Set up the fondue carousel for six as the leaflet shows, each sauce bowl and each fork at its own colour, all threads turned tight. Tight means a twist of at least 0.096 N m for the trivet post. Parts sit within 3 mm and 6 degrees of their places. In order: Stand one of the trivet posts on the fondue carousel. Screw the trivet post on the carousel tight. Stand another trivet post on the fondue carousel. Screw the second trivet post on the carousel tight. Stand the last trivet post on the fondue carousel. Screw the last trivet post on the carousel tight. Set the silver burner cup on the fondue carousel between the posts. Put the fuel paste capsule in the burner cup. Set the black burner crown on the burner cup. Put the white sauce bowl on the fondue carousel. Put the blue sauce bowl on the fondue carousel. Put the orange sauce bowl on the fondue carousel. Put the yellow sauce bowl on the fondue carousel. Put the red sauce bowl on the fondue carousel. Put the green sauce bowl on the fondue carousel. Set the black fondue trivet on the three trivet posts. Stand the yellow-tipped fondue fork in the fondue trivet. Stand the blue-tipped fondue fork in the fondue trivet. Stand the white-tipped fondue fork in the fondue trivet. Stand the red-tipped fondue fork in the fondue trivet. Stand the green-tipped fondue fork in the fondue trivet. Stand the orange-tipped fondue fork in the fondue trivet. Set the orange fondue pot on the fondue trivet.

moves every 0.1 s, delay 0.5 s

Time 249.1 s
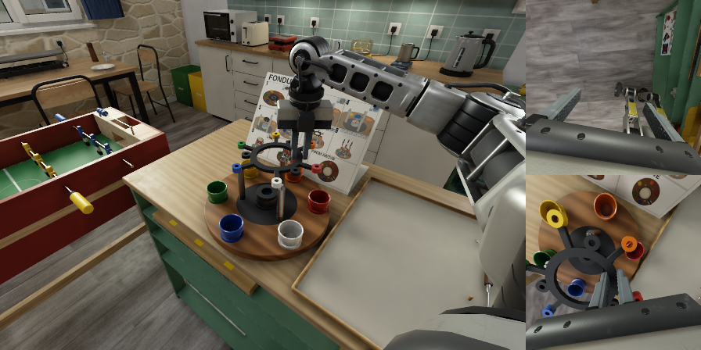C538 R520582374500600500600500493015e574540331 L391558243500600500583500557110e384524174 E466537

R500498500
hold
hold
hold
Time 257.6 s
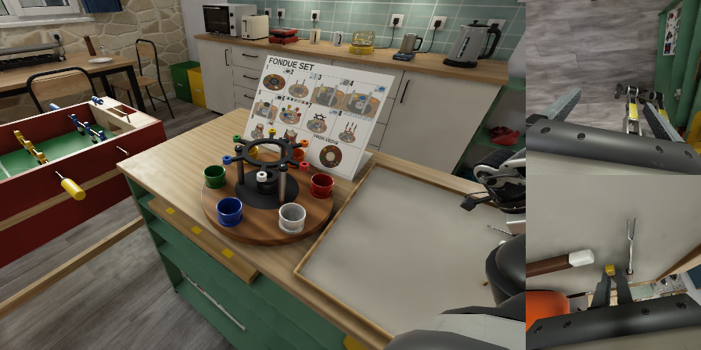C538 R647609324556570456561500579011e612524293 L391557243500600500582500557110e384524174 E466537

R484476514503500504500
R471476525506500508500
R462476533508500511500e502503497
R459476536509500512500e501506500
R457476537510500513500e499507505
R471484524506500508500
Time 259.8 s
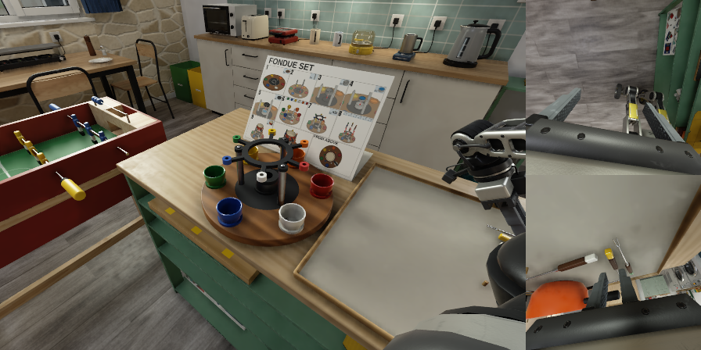C538 R637601334549571449573500569021e610527299 L391557243500600500582500557110e384524174 E466537

R504506496500499500500
R507512492500498500500
R509515489
R509515489500499500500
R508512491
R506508494
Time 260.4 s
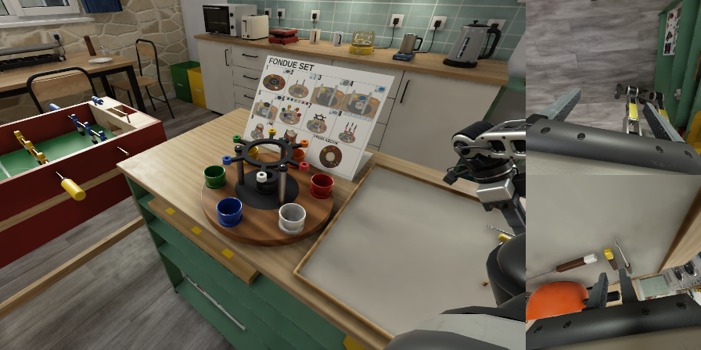C538 R637602334549571449572500569021e610527299 L391557243500600500582500557110e384524174 E466537

R503504497
hold
hold
R500500500500500500479
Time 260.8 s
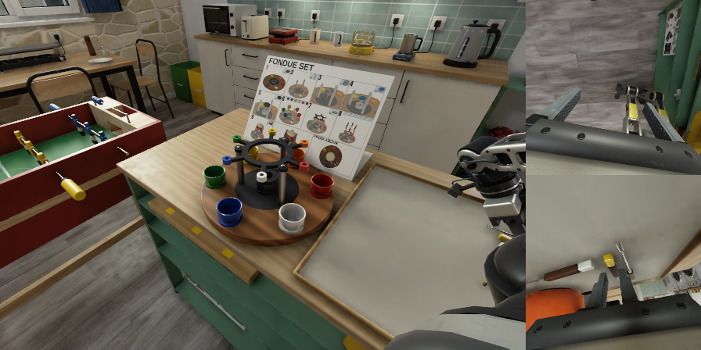C538 R641608329550571450571500571021e610527298 L391557243500600500583500557110e384524174 E466537

hold
hold
hold
hold
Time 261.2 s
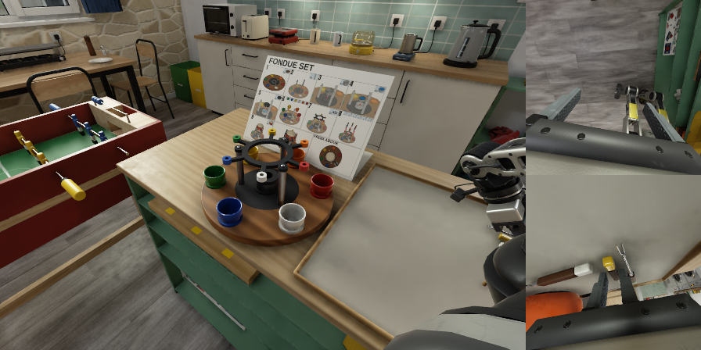C538 R642609328550571450571500571016e610527298 L391557243500600500582500557110e384524174 E466537

hold
R499490501
R496480504500500501500
R483476515504499505500
R469477527508499509500
R460476535510499512500e502504497
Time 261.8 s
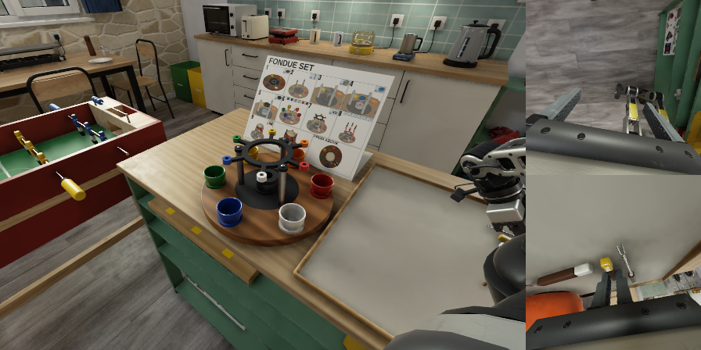C538 R642609328550571450571500571011e610527298 L391557243500600500582500557110e384524174 E466537

R456476538511499513500
R454475539511499513500
R453474538511499513500
R452474537511499513500
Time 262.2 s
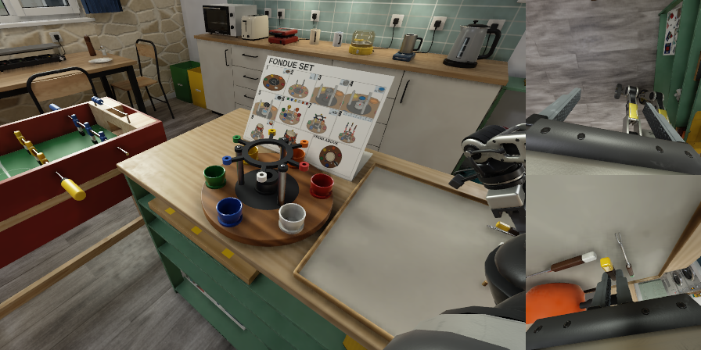C538 R634599335545577455570500571011e611524295 L391557243500600500582500557110e384524174 E466537

R451474536512499513500
R450474535512499514500
R450473534512499514500
R449472532512499513500
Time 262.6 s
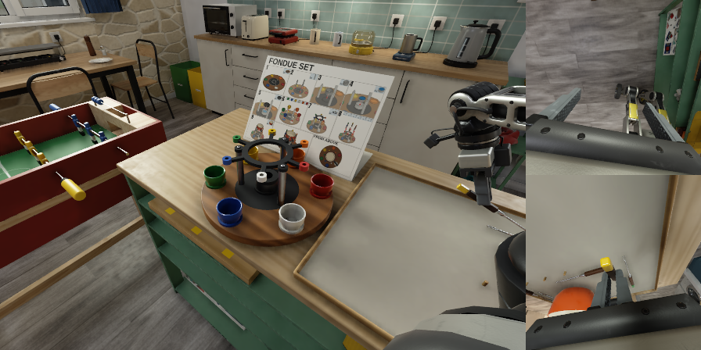C538 R612587353527592472568502573011e610527298 L391557243500600500583500557110e384524174 E466537

R448472531512499513500
R447471529511499513500
R447471528511499513500
R446471527512499513500
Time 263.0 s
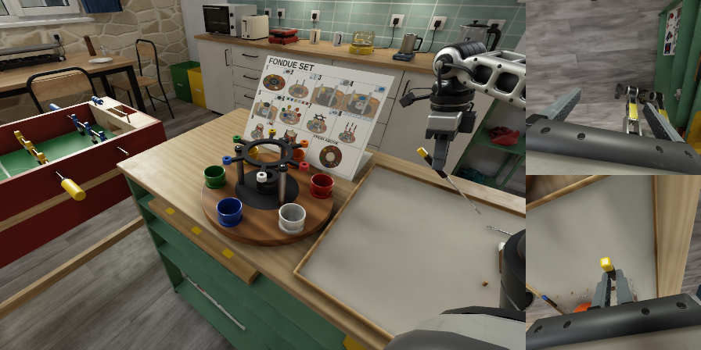C538 R593577367510599487567503574011e606530305 L391557243500600500583500557110e384524174 E466537

R445470525512499513500
R444469523512499513500e481499518
R444469521511499513500e481497517
R444469519511498514500
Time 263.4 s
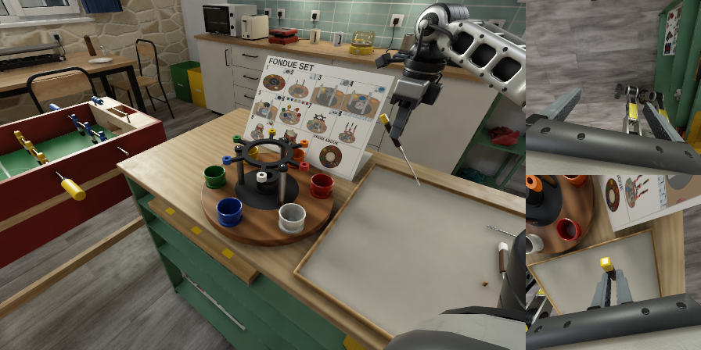C538 R570564379491600504565503576011e599533314 L391557243500600500583500557110e384524174 E466537

R443470518512498514500
R442470518515499516500
R441473517516499518500
R445485516513499515500
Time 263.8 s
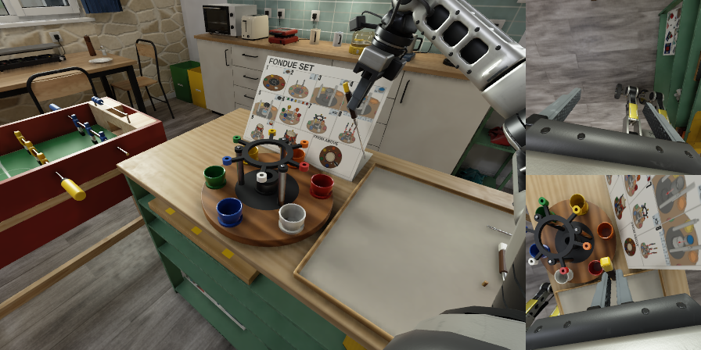C538 R546551390472594520564502577011e590534322 L391558243500600500582500557110e384524174 E466537

R453498516508499509500
R470510511504499505500
R488516505502500502500
R499512501
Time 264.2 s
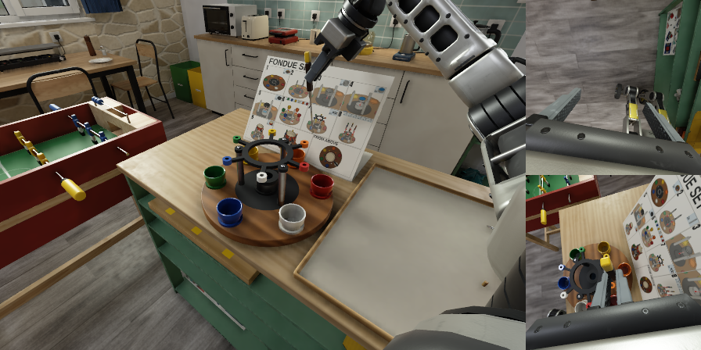C538 R521538397451579537562501579011e582534327 L391558243500600500582500557110e384524174 E466537

hold
R500501500500500500500
hold
R501500500
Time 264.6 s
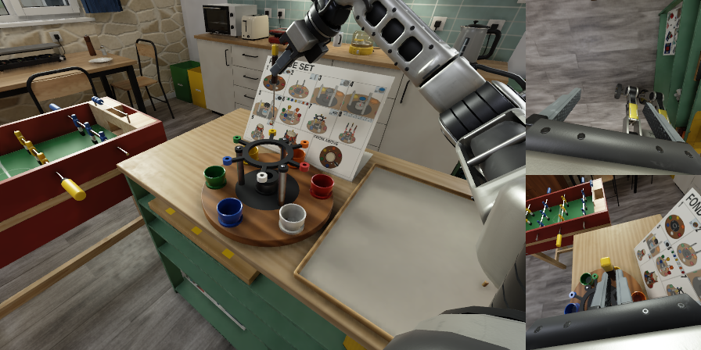C538 R507541402444571543561500579011e577537329 L391558243500600500583500557110e384524174 E466537

hold
hold
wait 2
R500501501499500500500
R500503501
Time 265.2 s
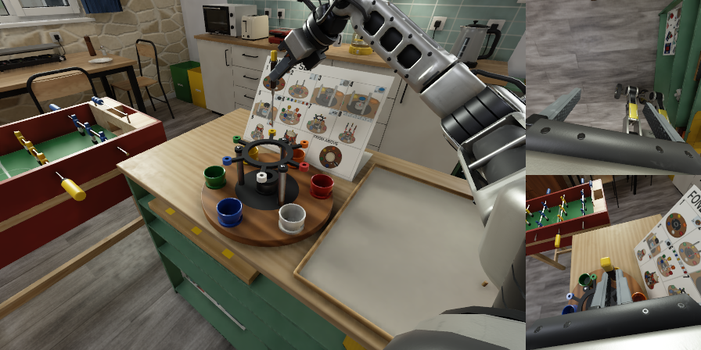C538 R507542402444571543561500579011e578537329 L391558243500600500582500557110e384524174 E466537

R500505500
R500506500
R500505500
R500505500
R500506500
R500506500
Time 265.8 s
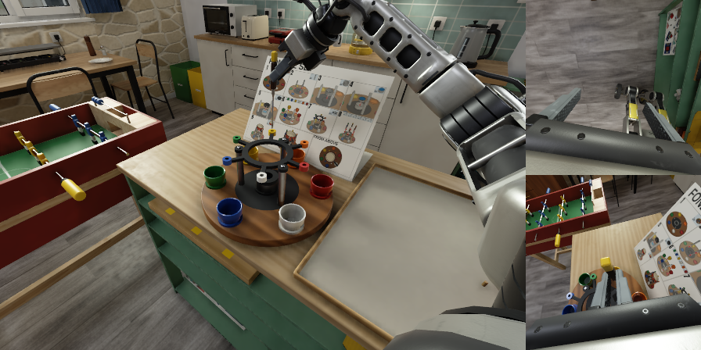C538 R507543402444571542561501579011e578538329 L391558243500600500583500557110e384524174 E466537

R500506500
R500505500
R500503500
hold
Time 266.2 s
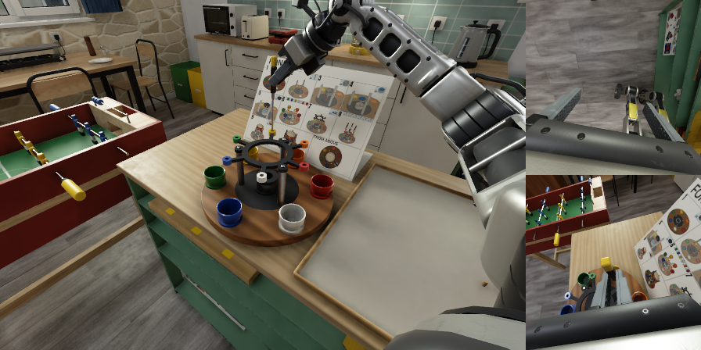C538 R507545402444571543561501579011e579539329 L391558243500600500582500557110e384524174 E466537

hold
hold
hold
R500509500
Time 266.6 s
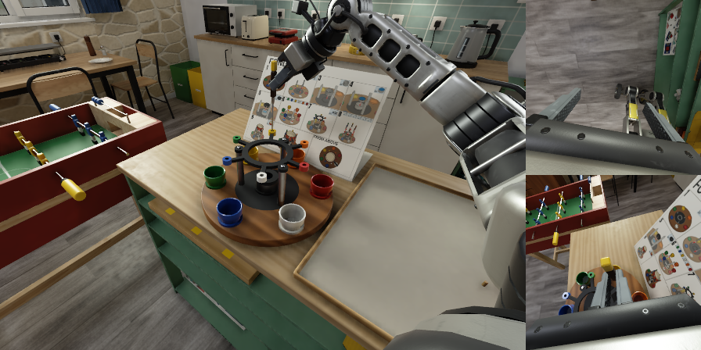C538 R507547402444571543561501579011e579539328 L391558243500600500582500557110e384524174 E466537

R500519500
R500528500
R500532500
R500533500
R500529500
R500521500
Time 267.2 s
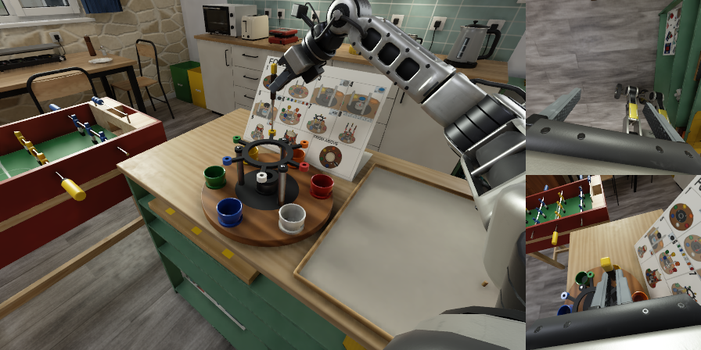C538 R507553402444571543561501579011e580540328 L391558243500600500583500557110e384524174 E466537

R500514500
R500510499
R500508500
R500505500
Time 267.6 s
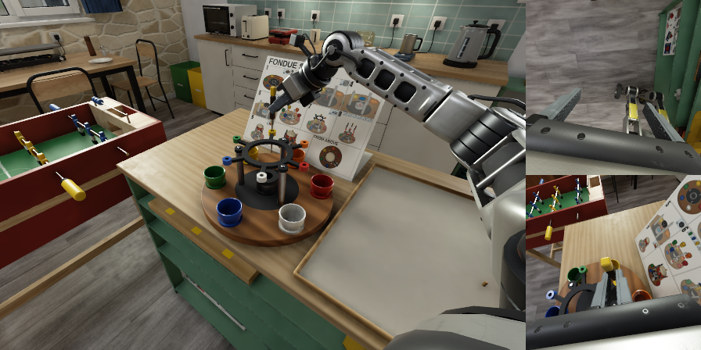C538 R507566402444571543561501579011e583544326 L391558243500600500583500557110e384524174 E466537

hold
hold
hold
hold
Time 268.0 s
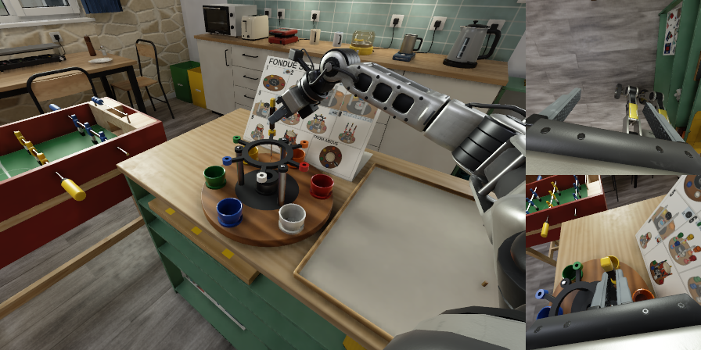C538 R507570402444571543561501579011e584545325 L391558243500600500582500557110e384524174 E466537

R500500500500500499510
hold
R500500500500500500500
hold
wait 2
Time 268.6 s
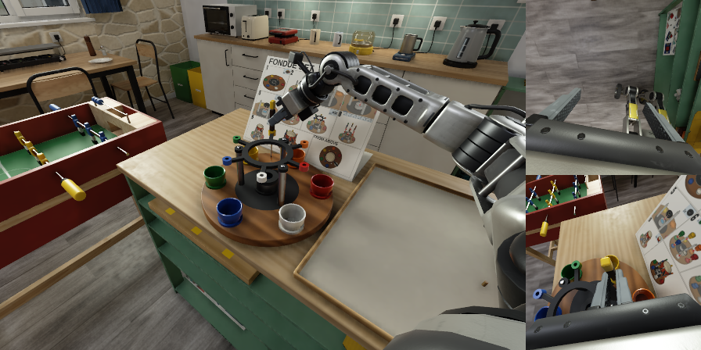C538 R507570402444571543561501579013e584545325 L391558243500600500582500557110e384524174 E466537

R506493496
R511486489499499499500
R512480474495496496500
R511481459491492491500
R511491449485487485500
R512503444481484481500
